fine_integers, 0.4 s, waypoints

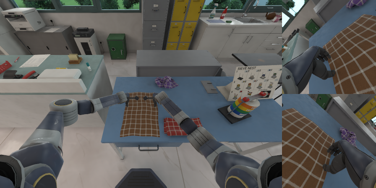R 646 -116 831, 1 0 -100, 100 0 1, 46, tips 15 16 124, 21 77 125, 4 77 125, -13 77 121, -28 79 109. L 648 116 831, 1 0 -100, -100 0 -1, 45, tips 15 -17 124, 21 -77 125, 4 -77 126, -13 -77 122, -28 -80 110. Base. Head 0 48. Camera 114 0 1540, 67 0 -75, 0 -100 0
64650,-11561,83140,22195,22138,161,4557,1456,1649,12406,2103,7708,12515,401,7703,12502,-1277,7746,12146,-2776,7935,10942,64777,11601,83054,-22168,22098,-110,4527,1487,-1684,12445,2099,-7725,12511,352,-7696,12561,-1290,-7728,12179,-2780,-7985,10953,0,0,0,7,8392

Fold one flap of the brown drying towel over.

65087,-11532,81732,22150,22101,191,4583,1477,1706,12408,2099,7723,12516,403,7708,12499,-1271,7725,12149,-2749,7878,10940,65292,11485,81752,-22092,22080,-227,4505,1512,-1698,12445,2094,-7695,12511,356,-7702,12557,-1284,-7658,12181,-2767,-7923,10949,-3,-3,2,14,8392
